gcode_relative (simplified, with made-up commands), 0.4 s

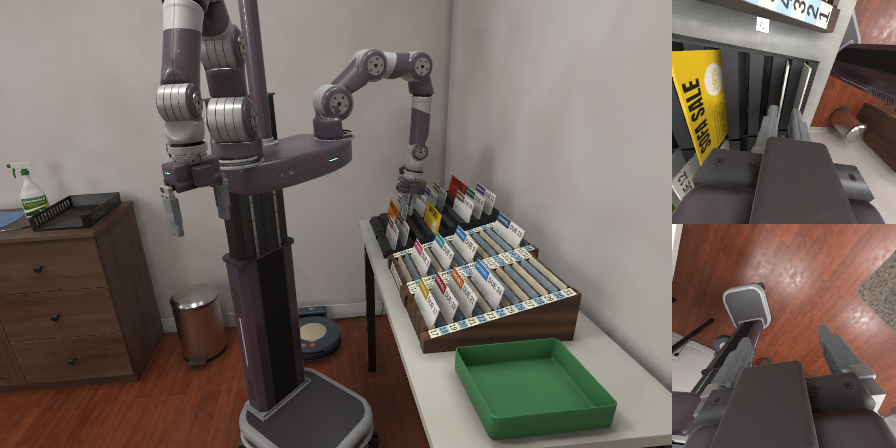R 215 -404 394, 0 0 -100, 0 -100 0, 94. L 186 422 152, -12 -14 -98, -71 -68 18, 20. Base. Camera 910 -799 671, -61 70 -37, 77 64 -5

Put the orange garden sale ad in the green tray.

T1 G91 G1 X-0.4 Y0.1 Z0.1
T2 G91 G1 X-66.4 Y71.9 Z-0.7
